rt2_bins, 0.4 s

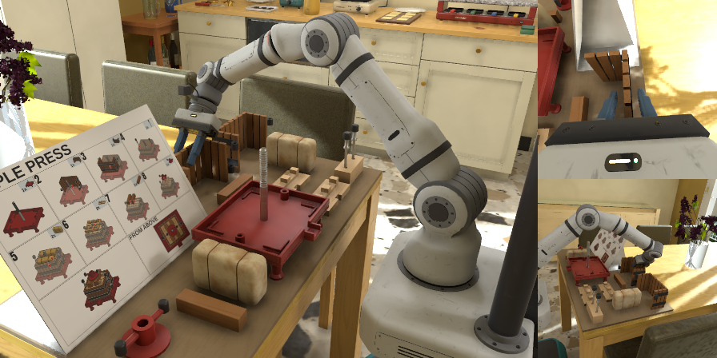R 686 21 100, 0 69 -73, 100 0 0, 36. Camera -9 914 625, 40 -79 -46, -89 -46 0

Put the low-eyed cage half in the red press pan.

0 128 129 128 128 128 128 255
